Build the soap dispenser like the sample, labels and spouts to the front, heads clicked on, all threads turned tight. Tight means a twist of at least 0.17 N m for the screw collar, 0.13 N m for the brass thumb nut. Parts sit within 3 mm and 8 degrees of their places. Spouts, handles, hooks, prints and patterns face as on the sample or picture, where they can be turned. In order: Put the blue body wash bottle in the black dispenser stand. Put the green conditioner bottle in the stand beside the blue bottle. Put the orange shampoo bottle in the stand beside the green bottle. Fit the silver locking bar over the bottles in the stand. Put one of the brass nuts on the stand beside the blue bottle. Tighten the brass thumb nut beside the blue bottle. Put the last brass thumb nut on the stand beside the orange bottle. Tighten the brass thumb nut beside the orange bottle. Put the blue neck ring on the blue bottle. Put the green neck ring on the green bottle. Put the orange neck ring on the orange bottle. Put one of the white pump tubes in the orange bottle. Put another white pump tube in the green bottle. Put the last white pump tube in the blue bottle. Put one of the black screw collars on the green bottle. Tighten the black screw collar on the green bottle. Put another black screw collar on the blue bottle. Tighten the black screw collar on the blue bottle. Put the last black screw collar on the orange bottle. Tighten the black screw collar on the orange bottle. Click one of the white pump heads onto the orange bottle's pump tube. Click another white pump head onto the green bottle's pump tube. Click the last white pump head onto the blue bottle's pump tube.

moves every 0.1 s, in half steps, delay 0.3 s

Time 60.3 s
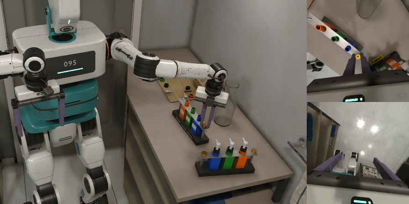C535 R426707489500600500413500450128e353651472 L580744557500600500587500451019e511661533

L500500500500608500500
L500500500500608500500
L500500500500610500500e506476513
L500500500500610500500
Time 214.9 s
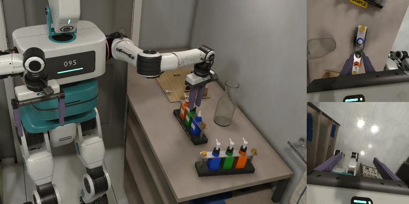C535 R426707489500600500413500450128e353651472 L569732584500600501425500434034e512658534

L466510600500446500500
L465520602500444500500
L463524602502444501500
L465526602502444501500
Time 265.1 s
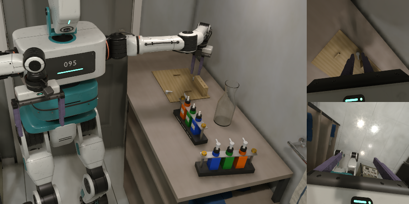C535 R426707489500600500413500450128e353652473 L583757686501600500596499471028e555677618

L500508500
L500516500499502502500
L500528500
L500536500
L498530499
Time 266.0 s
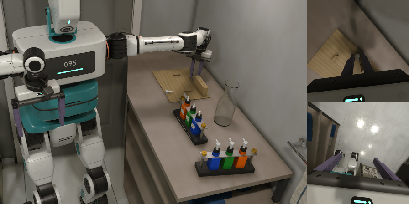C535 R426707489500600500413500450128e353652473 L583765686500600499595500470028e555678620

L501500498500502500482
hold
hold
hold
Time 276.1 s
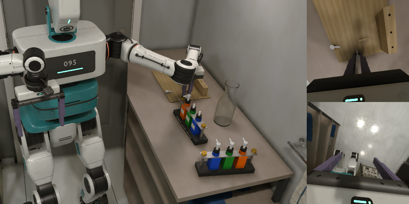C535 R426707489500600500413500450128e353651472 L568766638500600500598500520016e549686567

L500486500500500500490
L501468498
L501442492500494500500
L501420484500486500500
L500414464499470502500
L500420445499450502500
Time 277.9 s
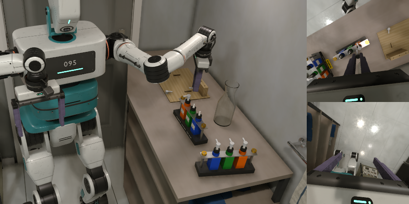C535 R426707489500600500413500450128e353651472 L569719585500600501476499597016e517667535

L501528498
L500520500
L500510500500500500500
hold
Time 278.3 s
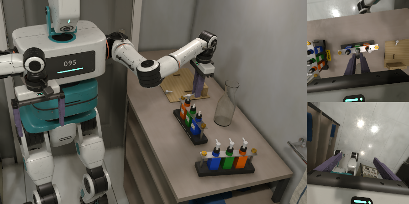C535 R426707489500600500413500450128e353651472 L569723581500600500463500593016e514670532

hold
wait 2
L500514500499500502500
L502528501499500504500
L501534503498500506500
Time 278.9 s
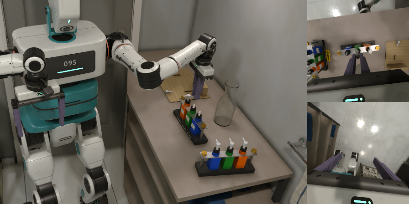C535 R426707489500600500413500450128e353651472 L569725581500600500463500593016e514671532

L501534503
L500530500
L500524500
L500526500
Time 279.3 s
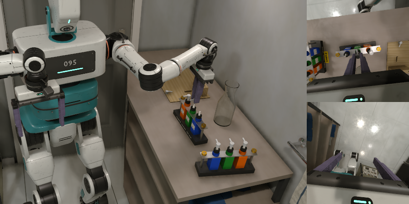C535 R426707489500600500413500450128e353651472 L570732582497600499463500593016e516674533

L500530500499500502500
L500530500
hold
hold
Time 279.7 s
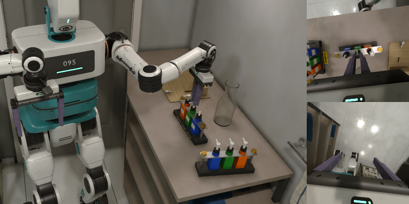C535 R425707489500600500413500450128e353651472 L569733582498600499463500593016e516675533

L500528500501500503510
hold
hold
hold
hold
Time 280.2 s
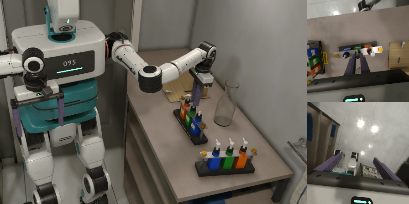C535 R425708489500600500413500450128e353651472 L569734582498600499463500593016e516676533

hold
L500492500
L502488501
L500480500501500498500
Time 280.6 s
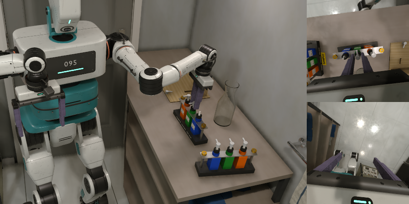C535 R426707489500600500413500450128e353651472 L569737582497600499463500593026e516677532

L500472500501500496500
L500472500501500496500
L500476500
L500484500501500498500
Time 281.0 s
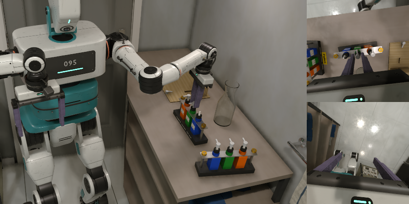C535 R426707489500600500413500450128e353651472 L569734582498600500463500593026e515675532

hold
hold
L500500500500500500474
hold
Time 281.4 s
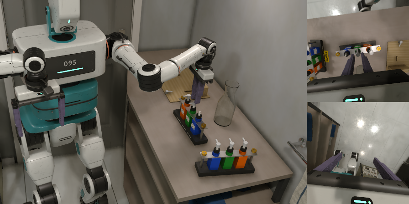C535 R426707489500600500413500450128e353651472 L569729582500600500463500593026e514674532

hold
hold
hold
hold
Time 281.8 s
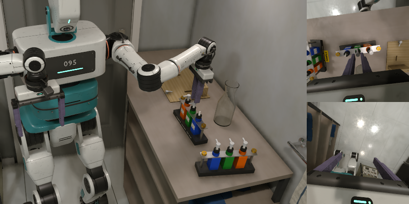C535 R426707489500600500413500450128e353651472 L569729582500600500463500593000e514674532

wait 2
L500510500
L500518500
L500522500
L500522500
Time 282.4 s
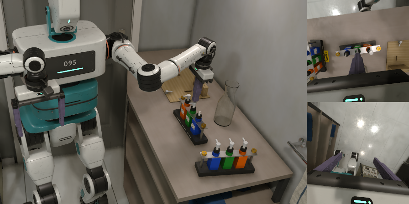C535 R426707489500600500413500450128e353651472 L569730582500600500463500593000e514674532

L500528500
L500534500
L500534500
hold
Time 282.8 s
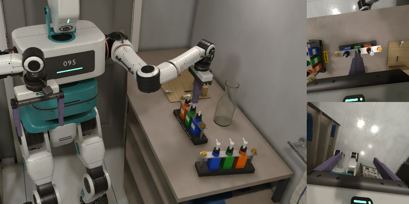C535 R425707489500600500413500450128e353651472 L569732582501600500463500593000e514675532

hold
L500532500
L500520500
L500506500
L500504500
hold
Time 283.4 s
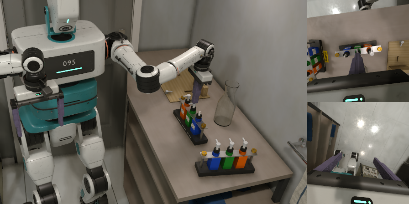C535 R425708489500600500413500450128e353651472 L569732582501600500463500593000e514675532

hold
hold
hold
hold
L500500500
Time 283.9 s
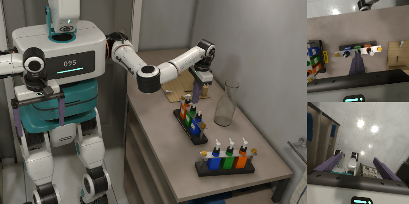C535 R426707489500600500413500450128e353651472 L569732582500600500463500593000e514675532

L500488500
L498472506500502500528
L490460530500504500500
L479460556500508500500
L471484579500510500500
L464512593500512500500e543484529
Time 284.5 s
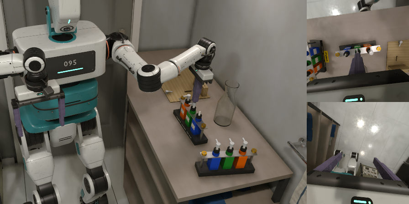C535 R426707489500600500413500450128e353651472 L568726584500600500465500594000e515672533

L463524597499512502500e551486536
L463526597502512501500
L463526597502514501500
L463526597502514501500
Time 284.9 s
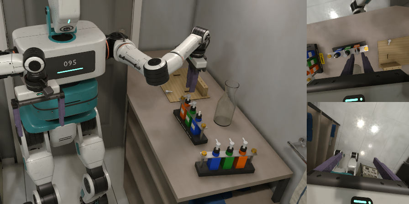C535 R426707489500600500413500450128e353651472 L561727604500600499473501596028e524668539

L464526600502512501500
L464526600502512501500
L464534593502514501500
L467546586502512501500
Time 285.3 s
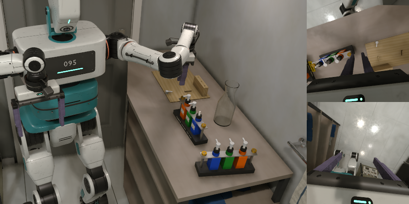C535 R426707489500600500413500450128e353651472 L553732623500600500482500598028e538666552

L475566568502508501500
L485582544501506498500
L493574521
L497556508
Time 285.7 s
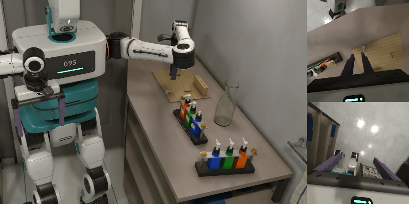C535 R426707489500600500413500450128e353651472 L545743644499600499491501600028e549667570

L500536500502500501500
L501520498
hold
L500502500
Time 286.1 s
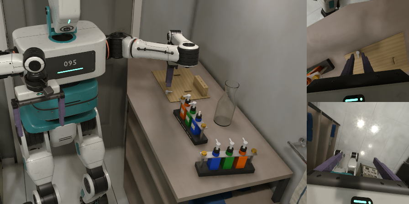C535 R426707489500600500413500450128e353651472 L544756647500600499493501600028e552671575

hold
hold
hold
L500506500
L500516500
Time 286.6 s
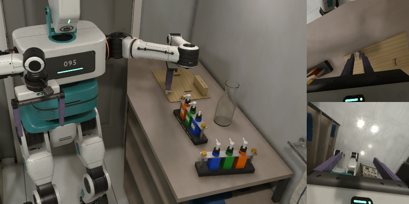C535 R426707489500600500413500450128e353651472 L544757647500600500493500600028e552671575

L500528500
L498536499
L500530500
L500520500
L500510500
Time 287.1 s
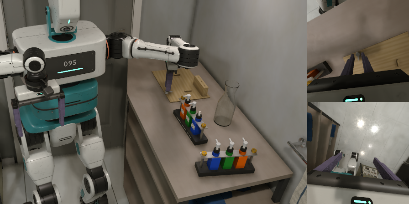C535 R426707489500600500413500450128e353651472 L544762647500600500493500600028e553672576

hold
hold
L500500500500502500482
hold
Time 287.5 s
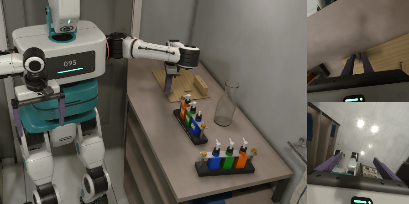C535 R426707489500600500413500450128e353651472 L544766647500600500493500600028e553673577

hold
hold
hold
hold
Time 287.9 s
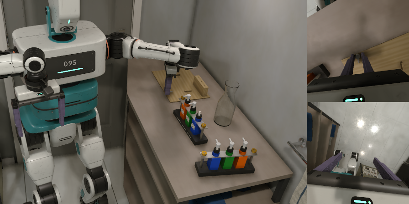C535 R426707489500600500413500450128e353651472 L544766647500600500494500600016e553673577

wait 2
L501486498
L501468498
L501442496500502500500
L503420492500508500500
L508410477500522500500
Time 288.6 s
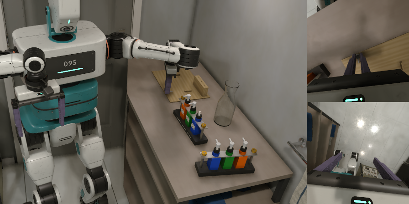C535 R426707489500600500413500450128e353651472 L544764647500600500494500600016e552672576

L515412461500540500500
L521426444500558500500
L525442432499570502500
L527458427499574502500
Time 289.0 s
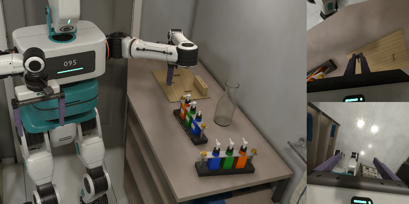C535 R426707489500600500413500450128e353651472 L546744642500600501511499599016e548666567

L527470427498576499500
L527476427498576499500
L529476427500576500500
L529478426500576500500
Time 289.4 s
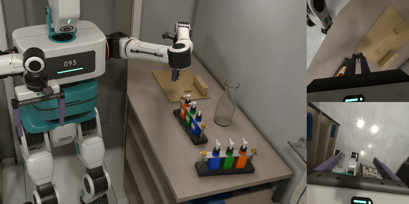C535 R426707489500600500413500450128e353651472 L552733626500600501562500579016e537661552

L529478426499576502500
L527478427497576501500
L527476427498576499500
L529476427498576499500
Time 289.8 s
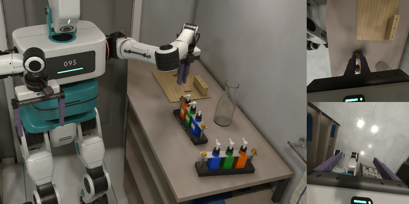C535 R426707489500600500413500450128e353651472 L558728610500600501595500530016e525658542

L529476427500576500500
L529478426500576500500e460476488
L528478425498576499500e465476492
L527476427498576499500e472482495
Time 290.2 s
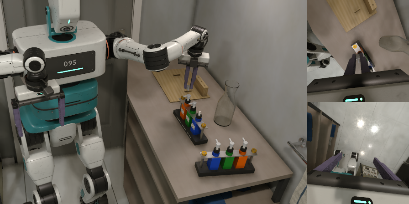C535 R426707489500600500413500450128e353651472 L564724596500600501598501479016e515655537

L526478429498574499500
L528492431498570499500
L525506439498564499500
L515522463498540499500
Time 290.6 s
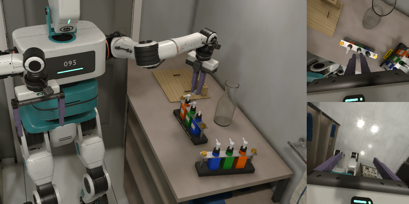C535 R426707489500600500413500450128e353651472 L571718577500600501564501423016e508651535

L505530485500514500500
L501526498500502500500
L500518500
L500510500
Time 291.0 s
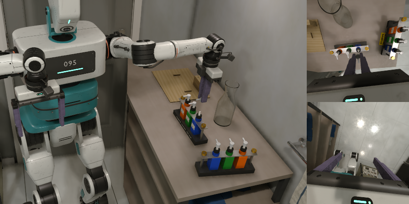C535 R426707489500600500413500450128e353651472 L574721568500600500537500407016e507652535

hold
hold
hold
hold
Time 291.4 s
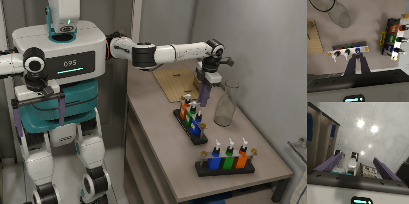C535 R426707489500600500413500450128e353651472 L574724568500600500537500407016e508653534

L501514503
L501528503
L502536501
L500536500500498500500
L499530502
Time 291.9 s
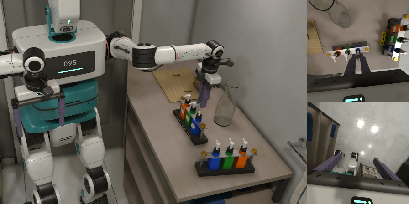C535 R426707489500600500413500450128e353651472 L575728568500600500537500407016e508655534

L499526502
L500524500
L500530500
L499528502
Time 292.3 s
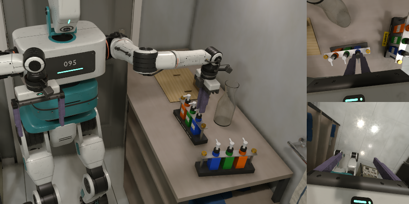C535 R426707489500600500413500450128e353651472 L575733568500600500537500407016e509657533

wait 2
L499526502
L499530502
L499532502
L499530502
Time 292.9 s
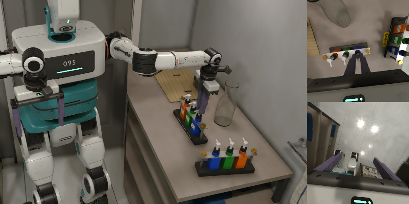C535 R425708489500600500413500450128e353651472 L575734568501600500537500407016e509658533

L499518502
L499506502
L499504502
hold
hold
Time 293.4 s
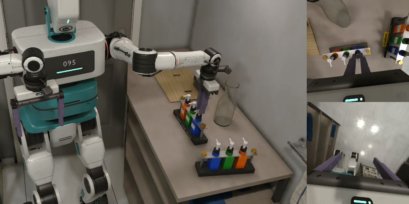C535 R426708489500600500413500450128e353652472 L575734569500600500537500407016e509658533

L500502500
L500502500500500500511
hold
hold
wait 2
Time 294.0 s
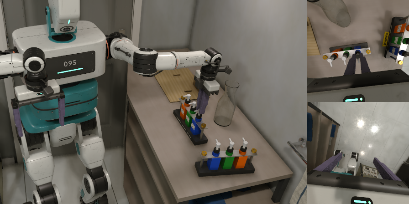C535 R426707489500600500413500450128e353651472 L575734569500600500538500407016e509658533

hold
L500498500
L500486500
L500468500500500500540
L500442500500500500540e492464510
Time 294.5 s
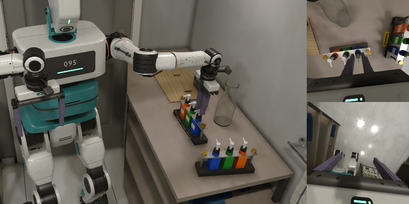C535 R426707489500600500413500450128e353651472 L575734569500600500537500407027e509658533

L500426500500500500540e492460512
L498436499500500500532
L500458500
L500480500
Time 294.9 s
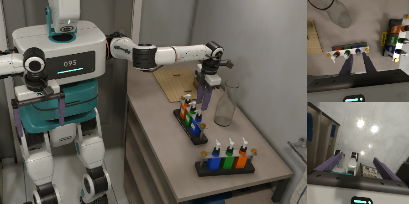C535 R426707489500600500413500450128e353651472 L575723569500600500538500407059e508652535

hold
hold
hold
hold
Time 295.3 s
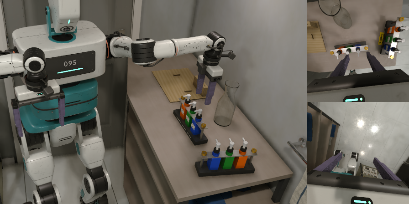C535 R426707489500600500413500450128e353651472 L575717569500600500537500407070e507650535

hold
hold
hold
hold
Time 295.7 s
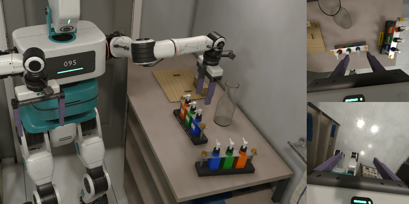C535 R426707489500600500413500450128e353651472 L575717569500600500537500407070e507650535

hold
hold
hold
hold
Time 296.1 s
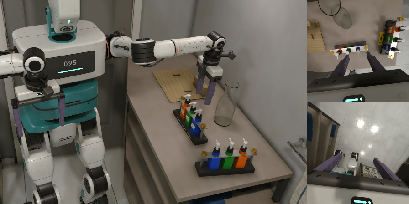C535 R426707489500600500413500450128e353651472 L575717569500600500537500407070e507650535

done
